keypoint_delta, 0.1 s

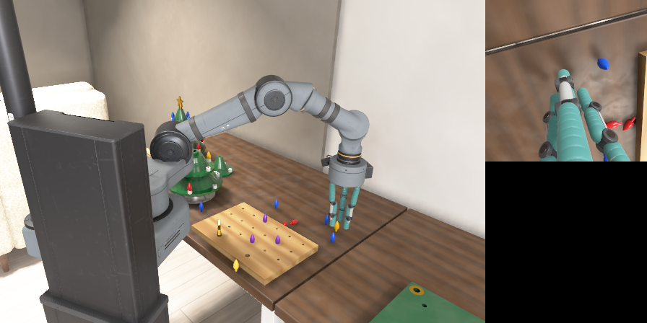R 298 623 962, 0 100 0, -33 0 -95, 29. Base. Camera 664, 1 41 91, 100 -1 0

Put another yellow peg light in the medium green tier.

R500513500500500500500500500 B500500500
